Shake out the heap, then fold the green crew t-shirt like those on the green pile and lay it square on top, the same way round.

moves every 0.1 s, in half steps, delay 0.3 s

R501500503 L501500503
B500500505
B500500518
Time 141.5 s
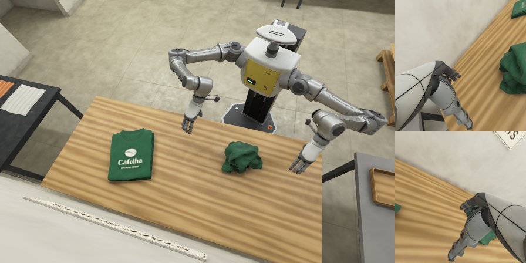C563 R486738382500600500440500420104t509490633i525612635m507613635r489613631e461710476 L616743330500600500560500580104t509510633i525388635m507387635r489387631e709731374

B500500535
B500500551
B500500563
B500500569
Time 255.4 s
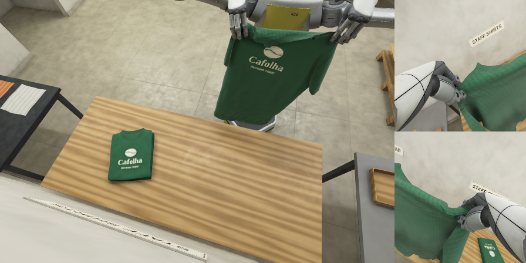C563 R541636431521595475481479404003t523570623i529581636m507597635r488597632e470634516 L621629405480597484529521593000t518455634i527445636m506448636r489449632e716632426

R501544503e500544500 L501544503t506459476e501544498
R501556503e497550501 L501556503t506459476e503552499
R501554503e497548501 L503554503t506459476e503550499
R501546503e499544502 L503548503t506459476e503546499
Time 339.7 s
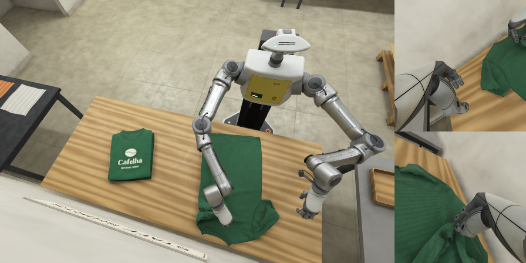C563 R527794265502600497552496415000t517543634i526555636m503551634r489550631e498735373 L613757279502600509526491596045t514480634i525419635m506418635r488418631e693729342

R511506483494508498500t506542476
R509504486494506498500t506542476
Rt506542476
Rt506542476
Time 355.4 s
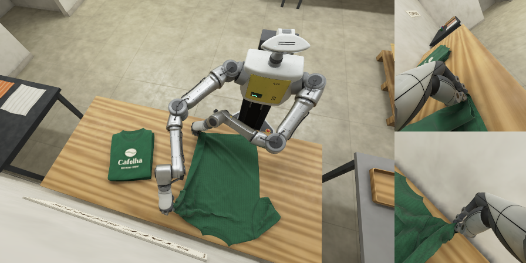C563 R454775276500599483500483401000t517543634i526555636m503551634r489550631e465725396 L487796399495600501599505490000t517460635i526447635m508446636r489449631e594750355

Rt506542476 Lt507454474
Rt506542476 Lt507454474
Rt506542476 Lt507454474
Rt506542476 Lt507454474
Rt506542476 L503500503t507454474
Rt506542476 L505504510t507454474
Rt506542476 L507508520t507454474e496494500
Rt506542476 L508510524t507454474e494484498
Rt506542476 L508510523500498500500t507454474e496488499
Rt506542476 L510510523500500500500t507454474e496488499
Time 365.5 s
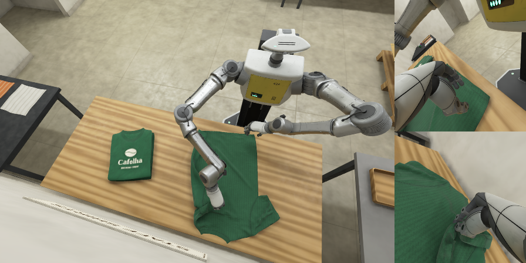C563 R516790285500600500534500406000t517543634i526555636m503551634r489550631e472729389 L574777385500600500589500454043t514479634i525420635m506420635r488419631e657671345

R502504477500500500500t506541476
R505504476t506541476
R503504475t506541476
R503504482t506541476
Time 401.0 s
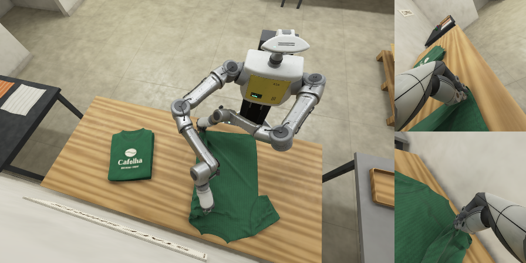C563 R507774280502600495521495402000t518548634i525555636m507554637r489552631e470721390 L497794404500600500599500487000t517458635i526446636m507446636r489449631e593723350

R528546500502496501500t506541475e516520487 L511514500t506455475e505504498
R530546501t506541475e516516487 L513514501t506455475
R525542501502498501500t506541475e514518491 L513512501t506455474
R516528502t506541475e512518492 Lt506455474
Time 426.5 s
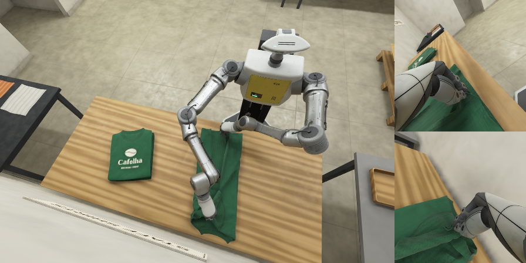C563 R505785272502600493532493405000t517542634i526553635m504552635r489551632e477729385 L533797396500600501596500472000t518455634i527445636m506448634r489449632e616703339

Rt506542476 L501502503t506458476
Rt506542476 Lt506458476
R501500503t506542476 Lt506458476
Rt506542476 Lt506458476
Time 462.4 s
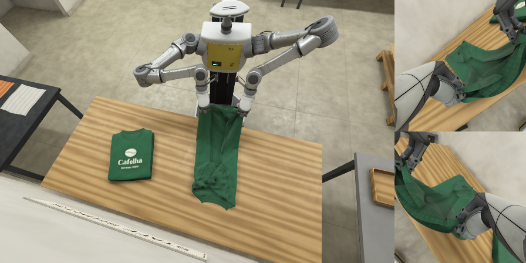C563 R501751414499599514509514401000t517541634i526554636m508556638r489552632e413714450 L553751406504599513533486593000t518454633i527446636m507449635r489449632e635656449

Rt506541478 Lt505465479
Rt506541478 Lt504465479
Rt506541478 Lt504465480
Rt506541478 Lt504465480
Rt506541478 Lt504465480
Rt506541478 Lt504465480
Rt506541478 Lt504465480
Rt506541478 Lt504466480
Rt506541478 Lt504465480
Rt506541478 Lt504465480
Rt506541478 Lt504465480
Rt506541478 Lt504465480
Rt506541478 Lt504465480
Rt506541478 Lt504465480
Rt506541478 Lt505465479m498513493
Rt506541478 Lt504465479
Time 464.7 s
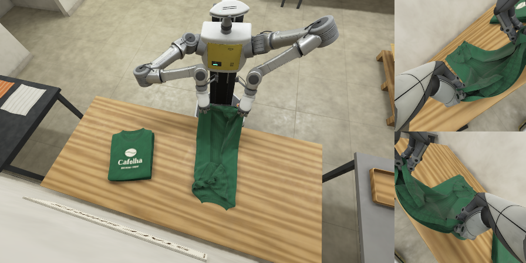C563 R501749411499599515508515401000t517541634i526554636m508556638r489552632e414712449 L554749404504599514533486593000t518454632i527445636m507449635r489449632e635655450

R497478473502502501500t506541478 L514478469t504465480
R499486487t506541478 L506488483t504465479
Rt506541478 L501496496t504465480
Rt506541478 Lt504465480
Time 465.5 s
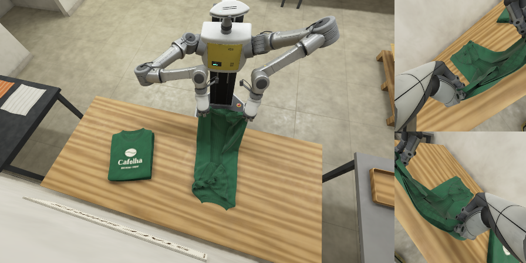C563 R501742403499599517506517402000t517541634i526554636m508556638r489552632e416709447 L558743394506598516531483594000t518454632i527445636m507449635r489449632e637656450

Rt506541478 Lt504465480 B507501500
Rt506541478 Lt504465480 B516502500
Rt506541478 Lt504465479 B527502500
Rt506541478 Lt504465479 B536503500
Rt506541478 Lt504465480 B544503500
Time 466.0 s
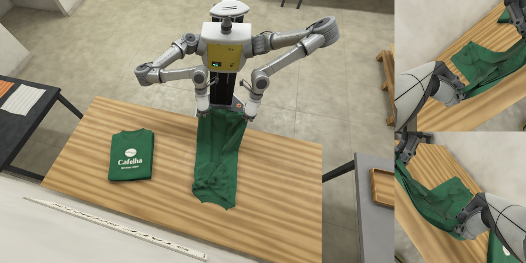C563 R501742401499599517506517402000t517541634i526554636m508556638r489552632e416709444 L558742392506599516531483594000t518454632i527445636m507449635r489449632e637656447

Rt506541478 Lt504465480 B549504500
Rt506541478 Lt504465480 B553504500
Rt506541478 Lt504465480 B554505500
Rt506541478 Lt504465480 B553504500
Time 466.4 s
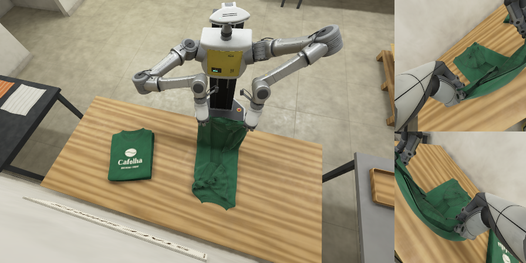C563 R500742383499599517506517402000t517541634i526554636m508555638r489552632e415709427 L557743374506599516531483594000t518454632i527445636m507449635r489449632e635656430

Rt506541478 Lt505465479 B550504501
Rt506541478 Lt504465479 B546504501
Rt506541478 Lt504465479 B540503500
R501500503t506541478 Lt505465479 B531502500
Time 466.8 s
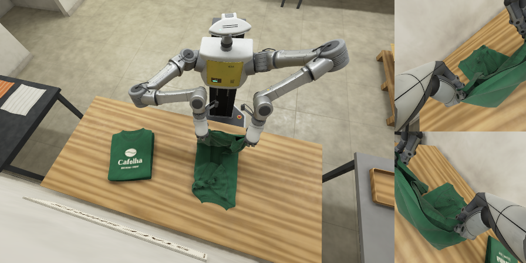C563 R498743361499599517506517402000t517541634i526554636m508556638r489552632e414709406 L556743352506598516531483594000t518454632i527445636m507449635r489449632e635656409

Rt506541478 Lt504465479 B522502500
Rt506541478 Lt504465480 B511501500
Rt506541478 Lt504465480
Rt506541478 Lt504465480
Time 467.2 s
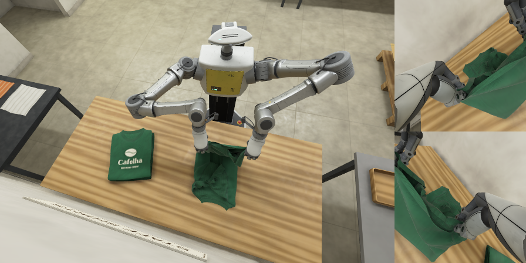C563 R498743347499598517506517402000t517541634i526554636m508556638r489552632e414709392 L555743338506598517531482594000t518453632i527444636m507449635r489449632e634656395

Rt506541478 Lt504465480
Rt506541478 L500502500t504465480
Rt506541478 Lt504465479
Rt506541478 Lt504465479
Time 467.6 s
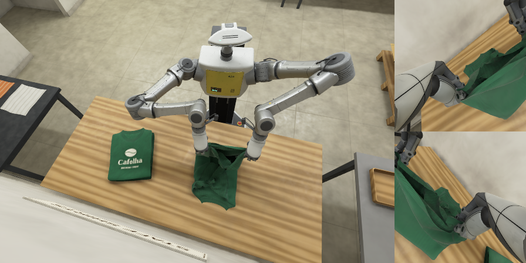C563 R498742347499599517506517402000t517541634i526554636m508556638r489552632e414709391 L555742338506599516531483594000t518454632i527445636m507449635r489449632e634656394

Rt506541478 Lt505465479
Rt506541478 Lt504465479
Rt506541478 Lt505465479
Rt506541478 Lt504465480
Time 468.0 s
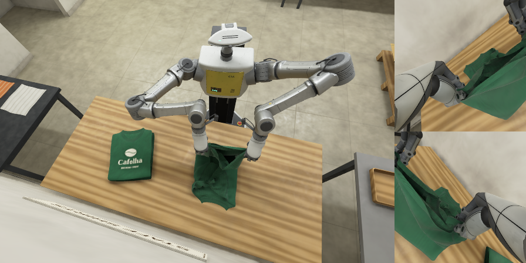C563 R498743347499599517506517402000t517541634i526554636m508556638r489552632e414709391 L555743338506598516531483594000t518454632i527445636m507448636r489449632e634656394

Rt506541478 Lt504465480
Rt506541478 Lt504465480
Rt506541478 Lt504465480
Rt506541478 Lt504465480
Rt506541478 Lt504465480
Rt506541478 Lt504465480
Rt506541478 Lt504465480
Rt506541478 Lt504465480
Rt506541478 Lt504465480
Rt506541478 Lt504465480
Rt506541478 Lt504465480
Rt506541478 Lt504465480
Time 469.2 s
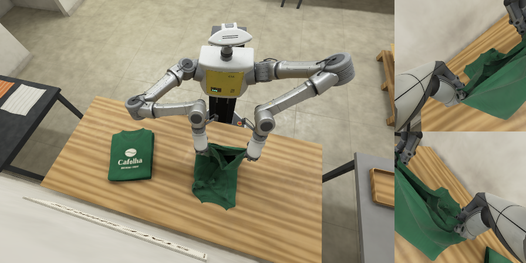C563 R498743347499599517506517402000t517541634i526554636m508556638r489552632e414709391 L555743338506598516531483594000t518453632i527445636m507448636r489449632e634656394

Rt506541478 Lt504465480
Rt506541478 Lt504465480
Rt506541478 Lt504465480
Rt506541478 Lt504465480
Rt506541478 Lt504465480
Rt506541478 Lt504465480
Rt506541478 Lt504465480
Rt506541478 Lt504465479
Rt506541478 Lt504465479
Rt506541478 Lt504465479
Rt506541478 Lt504465479
Rt506541478 Lt504465479
Rt506541478 Lt504465480
Rt506541478 Lt504465480
Rt506541478 Lt504465480
Rt506541478 Lt504465480
Rt506541478 Lt504466480
Rt506541478 Lt504465480
Rt506541478 Lt504465480
Rt506541478 Lt504465480
Rt506541478 Lt504465480
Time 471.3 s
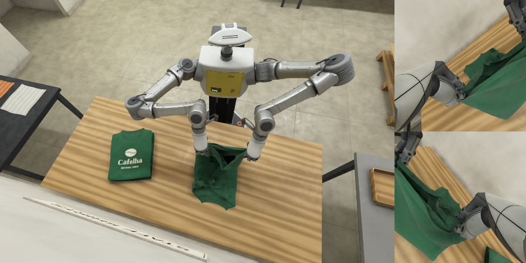C563 R498743347499599517506517402000t517541634i526554636m508556638r489552632e414709391 L555743338506598516531483594000t518453632i527444636m507448636r489449632e634656394

Rt506541478 Lt504465479
Rt506541478 Lt504465479
Rt506541478 Lt504465479
Rt506541478 Lt504465480
Rt506541478 Lt504465480
Rt506541478 Lt504465480
Rt506541478 Lt504465480
Rt506541478 Lt504465480
Rt506541478 Lt504465480
Rt506541478 Lt504465480
Rt506541478 Lt504465480
R499504497t506541478 L498504495t504465479
R494514483502502501500t506541478 L493514478503502499500t504465479
R489524468504502500500t506541478 L488522463504502500500t504465479
R488528459506504500500t506541478 L487528456504502500500t504465480
R488528459504504500500t506541478 L487528456504502500500t504465479
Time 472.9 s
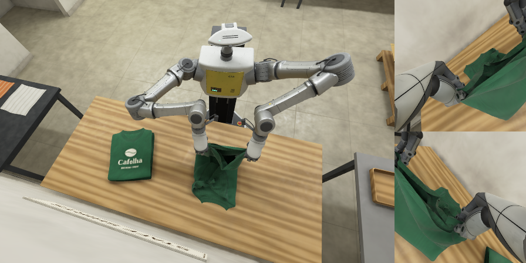C563 R497743346499598517506518402000t517541634i526554636m508556638r489552632e414710391 L555743336506598517531482593000t518453632i527445636m507448636r489449632e632657393

R488526463504504500500t506541478 L486526458503502499500t505465479
R488526465t506541478 L486526458503502499500t504465479e463514467
R488526463504502501500t506541478 L487526456503502499500t504465479
R489530462504504501500t506541478 L487530456505502498500t504465480
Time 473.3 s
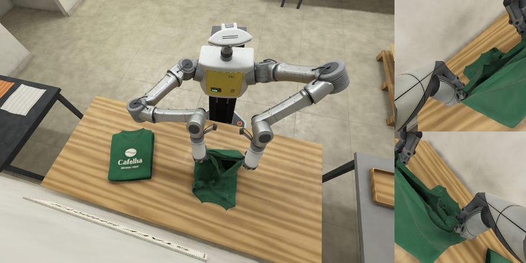C563 R495749337500598522504522402000t517541634i526554636m508555638r489552632e415714389 L552749327507598521532478592000t518453632i527445636m507448636r489449632e626660385

R487538461506504500500t506541478 L485536456505502498500t504465480
R487544461506504500500t506541478 L485544456505504498500t504465480
R485548460506504500500t506541478 L485548456505504498500t504465480
R485548460506504500500t506541478 L485548456507504498500t504465480
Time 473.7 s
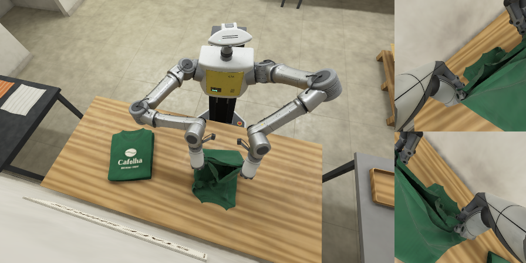C563 R492755329500597526501526403000t517541634i526554636m508555638r489552632e417717388 L549755317509597524533474591000t518453632i527445636m507448636r489449632e619664378

R487548461507502498500t506541478 L485548456508502497500t504465480
R486546463506502500500t506541478 L484546458505502498500t504465479e454544463
R487548467506504500500t506541478 L485548462505502498500t504465479e456542468
R487546472504504500500t506541478 L488548465505502498500t504465479
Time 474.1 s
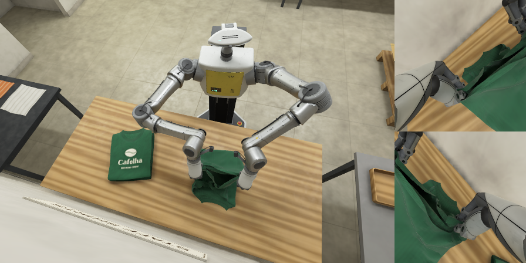C563 R490765320500595531499531405000t517541634i526554636m508555638r489552632e421722385 L546765308512595529535468588000t518454633i527445636m507448636r489449632e611673370

R488546474504504500500t506541478 L488548465505502498500t504465480
R489546472504504500500t506541478 L488550465503502497500t504465479
R489548472506504500500t506541478 L487550467503500497500t504465480
R490546475506502500500t506541478 L488548470504500500500t504465480
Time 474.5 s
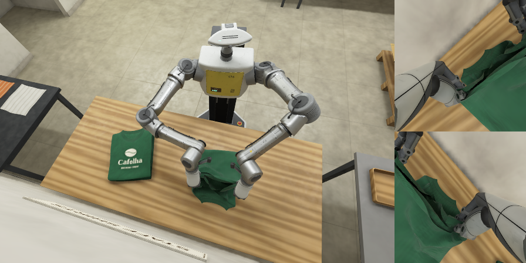C563 R487774314501593536497536407000t517541634i526554636m508555638r489552632e424727383 L543775300514593534536464586000t518453632i527445636m507448636r489449632e603683363

R491540479504502500500t506541478 L490544475504500500500t504465480
R493536484502502501500t506541478 L493540480503500499500t504465480
R492536486502502501500t506541478e516510493 L493538484503500497500t505465479
R495532490503502499500t506541478 L494532487t504465479
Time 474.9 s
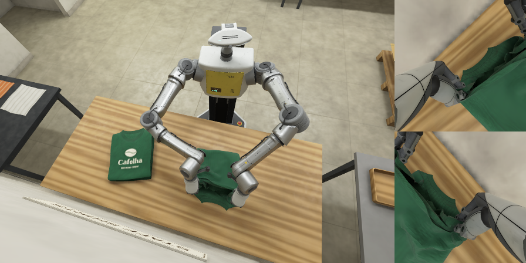C563 R485784308502591541495541409000t517541634i526554636m508555638r489552632e429731381 L541785294515591537536460584000t518454633i527445636m507448636r489449632e596694359

R496518494t506541478 L497520492t504465479
R498506499500502500500t506541478 Lt504465479
Rt506541478 Lt504465480
Rt506541478 Lt504465480
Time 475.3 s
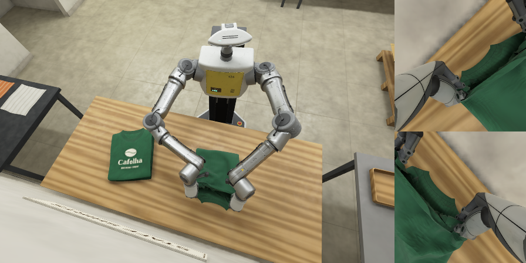C563 R484790306503591542494542410000t517541634i526554636m508555638r489552632e431733380 L540791290517591539535457583000t518453632i527445636m507448636r489449632e592701357

Rt506541478 Lt504465480
Rt506541478 Lt504465479
R501500503t506541478 Lt504465479
Rt506541478 Lt505465479
Rt506541478 Lt505465479
Rt506541478 Lt504465479
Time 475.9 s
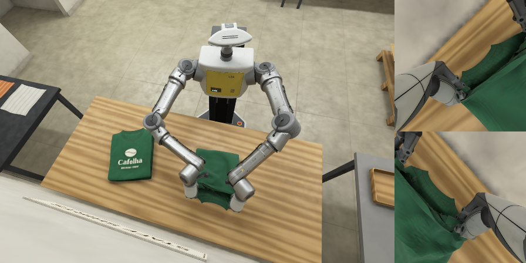C563 R484790306503591542494542410000t517541634i526554636m508555638r489552632e431733380 L539791290516591539535458584000t518454632i527445636m507448636r489449632e592701357

Rt506541478 Lt505465479
Rt506541478 Lt505465479
Rt506541478 Lt505465479
Rt506541478 Lt504465479
Rt506541478 Lt504465480
Rt506541478 Lt504465479
Rt506541478 Lt505465479
Rt506541478 Lt505465479
Rt506541478 Lt505465479
Rt506541478 Lt504465479
Rt506541478 Lt505465479
Rt506541478 Lt505465479
Rt506541478 Lt504465479
Rt506541478 Lt504465479
Rt506541478 Lt505465479
Rt506541478 Lt505465479
Rt506541478 Lt505465479
Rt506541478 Lt505465479
Rt506541478 Lt505465479
Rt506541478 Lt505465480
Rt506541478 Lt505465479
Rt506541478 Lt505465479
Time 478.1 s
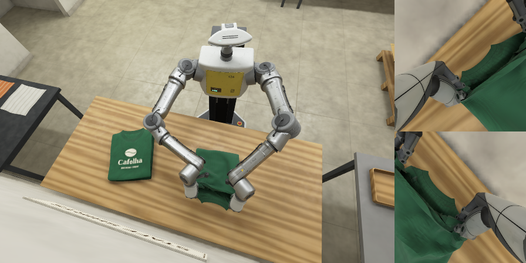C563 R484790306503591542494542410000t517541634i526554636m508555638r489552632e431733380 L539791290516591539535458584000t518454632i527445636m507448636r489449632e592701357

Rt506541478 Lt505465479
Rt506541478 Lt505464479
Rt506541478 Lt505464479
Rt506541478 Lt505465479
Rt506541478 Lt505464479
Rt506541478 Lt505464479
Rt506541478 Lt505464479
Rt506541478 Lt505465479
Rt506541478 Lt505464479
Rt506541478 Lt505464479
Rt506541478 Lt505464479
Rt506541478 Lt505464479
Rt506541478 Lt505464479
Rt506541478 Lt505464479
Rt506541478 Lt505464479
Rt506541478 Lt505465479
Rt506541478 Lt505464479
Rt506541478 Lt505465479
Rt506541478 Lt505464479
Rt506541478 Lt505464479
Rt506541478 Lt505464479
Rt506541478 Lt505464479
Rt506541478 Lt505464479
Rt506541478 Lt505464479
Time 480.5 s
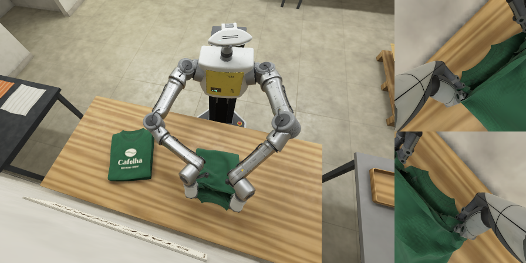C563 R484790306503591542494542410000t517541634i526554636m508555638r489552632e431733380 L539791290516591539535458584000t518454633i527446636m507448636r489449632e592701357

Rt506541478 Lt505464479
Rt506541478 Lt505464479
Rt506541478 Lt505464479
Rt506541478 Lt505464479
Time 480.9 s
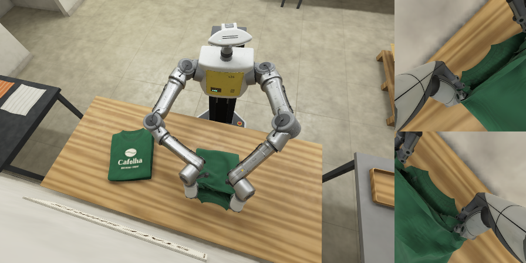C563 R484790306503591542494542410000t517541634i526554636m508555638r489552632e431733380 L539791290516591539535458584000t518454633i526446636m507448636r489449632e592701357

Rt506541478 Lt505464479
R499506497t506541478 L499508497t505464479
R499514491t506541478 L497516492t505464479
R499520487t506541478 L495522490t505464479e478522496
R499520487t506541478 L494522487t505464479
R496520488t506541478 L494520489t505464479
R498520489t506541478 L495520490t505464479
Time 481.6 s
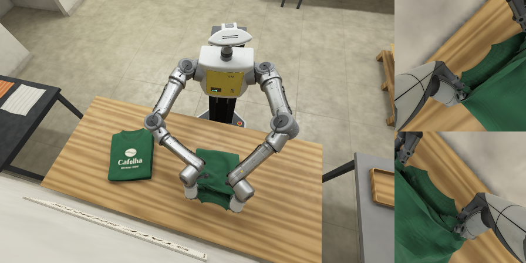C563 R484792304503591542494542410000t517541634i526554636m508555638r489552632e433734380 L539794289516591539535458584000t518454633i526446636m507448636r489449632e590704356

R498514493499498502500t506541478 L498516493t505464479
Rt506541478 Lt505464479
Rt506541478 Lt505464479
Rt506541478 Lt505464479
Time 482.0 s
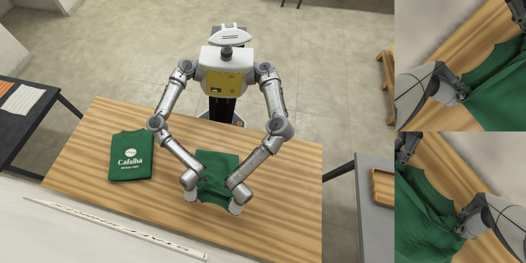C563 R483796301503590542494543410000t517541634i526554636m508555638r489552632e435736379 L538797286516591539535458583000t518454633i526446636m507448636r489449632e586708355

Rt506541478 Lt505464479
Rt506541478 Lt505464479
Rt506541478 Lt505464479
R500500500t505540479i492475487m497483490 Lt504465480i491525487
R501500498t503527487i495486493m498493494r500508501 L500498500500502500500t502478489i495513493m499502496r500492501
R500498496t498499498i500510500m499514500r500519501 L500498496t498506499i500488501m499488498r500482501
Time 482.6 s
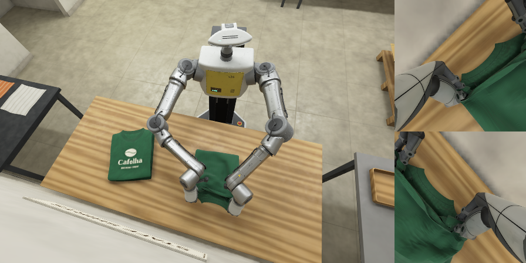C563 R483796301502591542494542410000t517541634i526554636m508555638r489552632e435736379 L538798286516591539535458584000t518454633i526446636m507448636r489449632e586708355

R498498495t496479501i500525501m499522499r500531501 L498498493t495526502i500476501m500473502r500472500
R498498495t496474501i500527499m499526499r500521499 L498498495t495531502i500476500m500470501r500480499
R498498495500502500500i499521499m500516498r500510498 L498498495t496523502i499480499
R498496493t499492500i499508499r500504499 L498498495t499508500i499491499m500492499r500493499
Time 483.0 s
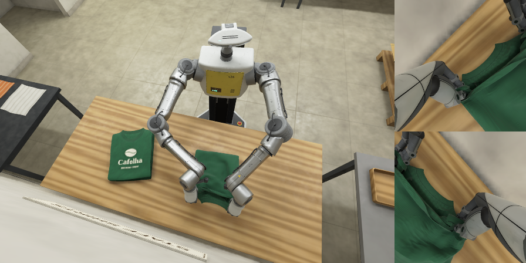C563 R483795300502591542494542410011t517538633i526564636m507567637r489570633e436736379 L538797285517591539536458583008t517460632i526436636m506436635r489432633e585709355

R498498493t500499500 L498498495t500501500m500499500
R498498495498500499500i500499500r500503500 L498496495
R500498496 L500496496
R498496495 L500496496
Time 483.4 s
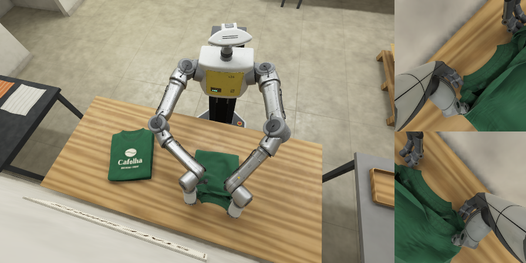C563 R482795299503591542493543410049t513518634i525584635m507583635r489582632e438735378 L537797284517591539536458583050t513482634i525417636m507416635r489418631e584711355

R500498494 L498498495
R498498495 L498498495
R498498495 L497498497
R498496495 L500496496
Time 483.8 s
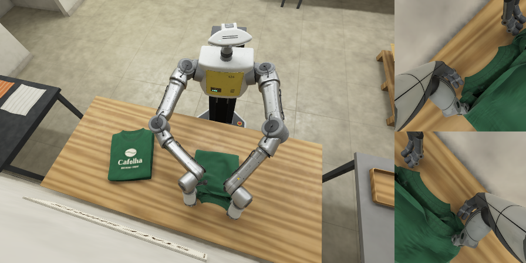C563 R482794297503591542493542409048t513518634i525583635m507583635r489584631e438735377 L537796282517591539536458583049t513482634i525417636m507417636r489416631e582712355

hold
R500500500
hold
hold
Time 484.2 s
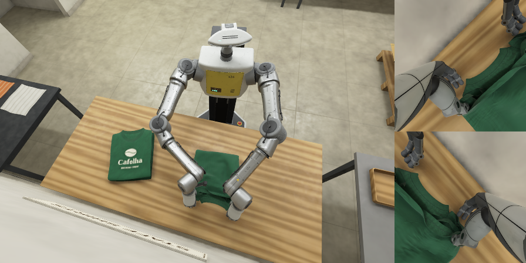C563 R481794296503591542493542409048t513518634i525583635m507583635r489584631e440735377 L536795281517591539536458583049t513482634i525417636m507417636r489416631e580713355

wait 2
R500484500 L500482500
R499468497501500498500 L499466497
R498460495 L498454495
R499464497 L499458497
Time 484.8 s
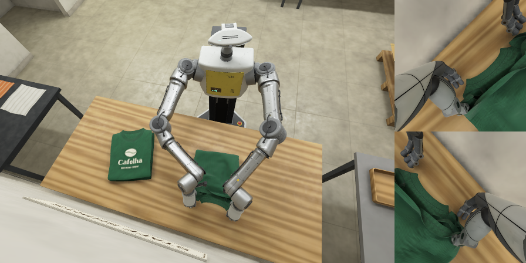C563 R481793296503591542493542409048t513518634i525583635m507583635r489584631e440734377 L536795281517591539536458583049t513482634i525417636m507417636r489416631e581713355

R499476497 L498474499500498500500
hold
L501500503
L501500503
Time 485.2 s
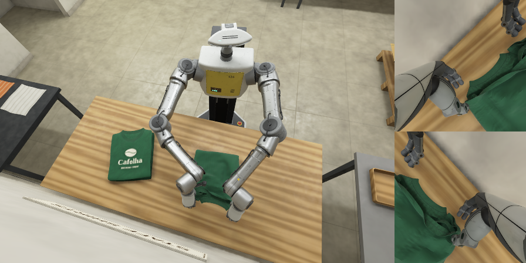C563 R481786294504591542494542410048t513518634i525583635m507583635r489584631e440731376 L536786279517591539535458583049t513482634i525417636m507417636r489416631e580710356

hold
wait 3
R499502508495506502500t500498500i500502500m500502500r500502500 L500504506493490502500t500501500i500499500m500499500r500499500e511482500
R499504515490510503500t499495500i500506500m500506501r500505500 L500506511489480502500t499504500i500495500m500495500r500495500
R497504518489512502500t499492500i500508501m500508501r500508500 L501506515486474503500t499505500i500495500r500495500
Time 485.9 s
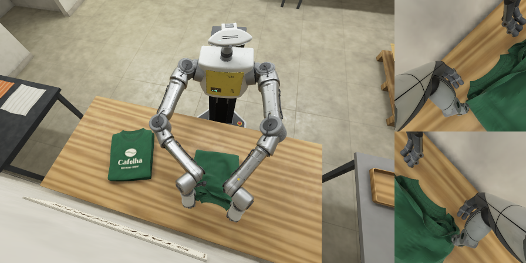C563 R481786294504591542494542410048t513518634i525583635m507583635r489584631e440731376 L536786279516591539535458584049t513482634i525417636m507417636r489416631e580710356

R497504518489512502500i500506500 L501508515485474505500m500496500r500496500
R496506516489514502500i500503500e472502513 L499510513485474505500
R498506516489514502500 L499510515486472503500
R498504516488514504500 L499510515486472503500
